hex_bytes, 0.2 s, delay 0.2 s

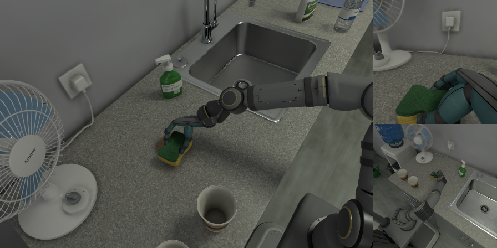R -77 590 381, -42 69 -58, -81 1 59, 40, tips 12 11 105, 18 63 105, 3 65 105. Camera 1542, -5 79 61, 100 7 0

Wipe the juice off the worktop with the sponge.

800800800800800800B1C800800800800800800800800800
